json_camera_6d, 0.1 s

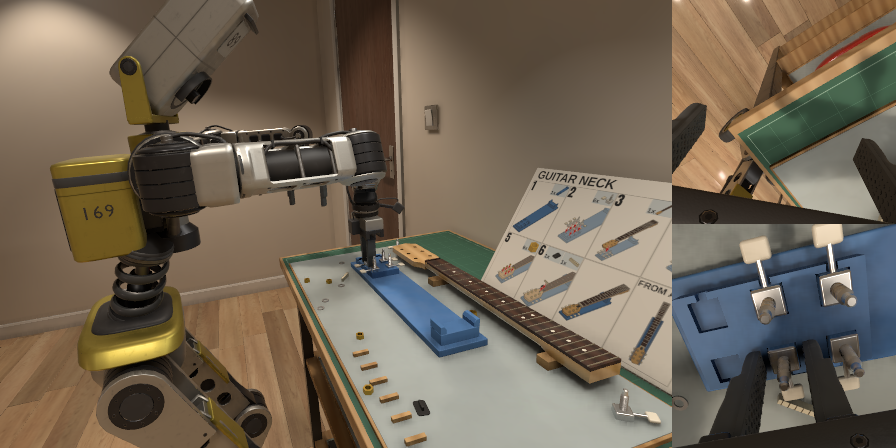R 85 93 1000, 7 96 25, 28 22 -93, 29. L -91 -72 1229, 7 96 25, 87 6 -48, 110. Base. Camera 402, -8 -96 -26
{"right": {"position": [0.085, 0.093, 1.000], "rotation": [0.956, -0.140, 0.258, 0.285, 0.222, -0.933], "gripper": 0.029}, "left": {"position": [-0.091, -0.072, 1.229], "rotation": [0.481, -0.256, 0.838, 0.873, 0.059, -0.484], "gripper": 0.110}, "base": [0.000, 0.000, 0.000]}

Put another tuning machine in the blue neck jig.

{"right": {"position": [0.084, 0.081, 0.997], "rotation": [0.956, -0.139, 0.259, 0.285, 0.221, -0.933], "gripper": 0.029}, "left": {"position": [-0.091, -0.072, 1.229], "rotation": [0.481, -0.256, 0.838, 0.873, 0.059, -0.484], "gripper": 0.110}, "base": [0.000, 0.000, 0.000]}
